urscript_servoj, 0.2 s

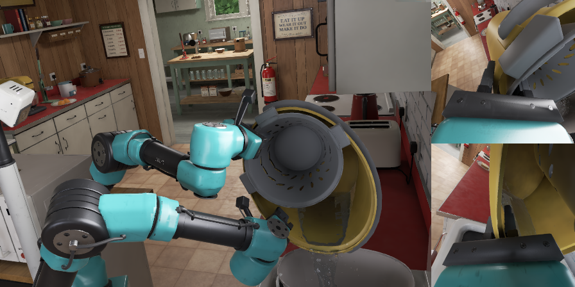R joints 2 22 97 88 54 12, 644 -143 284, 53 85 -2, 62 -37 69, 9. L joints -52 48 62 -86 102 -109, 612 -120 500, 63 73 -26, 61 -67 -42, 31. Camera 450 -1004 824, 6 94 -35, 99 -11 -12
servoj([0.0371, 0.3893, 1.6881, 1.5340, 0.9443, 0.2147]) # right
rq_move(230) # right
servoj([-0.9042, 0.8340, 1.0776, -1.4982, 1.7857, -1.9022]) # left
rq_move(170) # left

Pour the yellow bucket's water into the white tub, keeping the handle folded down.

servoj([0.0551, 0.3979, 1.6970, 1.6047, 0.9896, 0.1556]) # right
rq_move(255) # right
servoj([-0.9124, 0.8439, 1.0804, -1.5404, 1.8096, -1.9062]) # left
rq_move(252) # left
